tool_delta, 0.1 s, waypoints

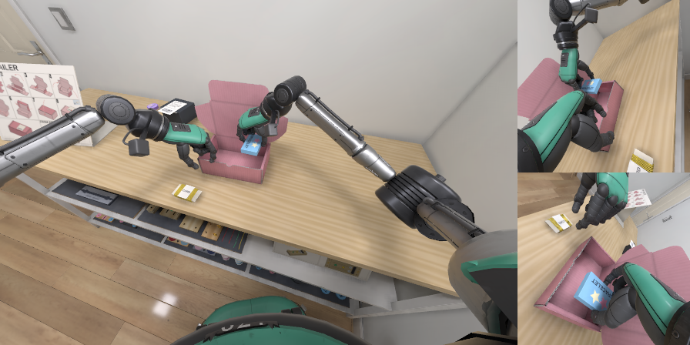R -15 359 462, 8 97 24, -96 1 30, 33, tips 15 13 124, 15 77 125, 6 45 63, -10 42 56, -22 41 51. L -153 349 351, 6 100 7, -88 9 -46, 18, tips 15 -24 124, 15 -70 125, 6 -43 75, -10 -40 66, -21 -39 59. Base. Head -8 43. Camera 485, 1 74 67, 100 -1 0

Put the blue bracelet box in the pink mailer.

R496514501498500497486t501512498i501489498m500500500r500500500l500500500 L500500500500500500501t500501500i500500500m500500500r500500500l499500500 B500500500 E500500
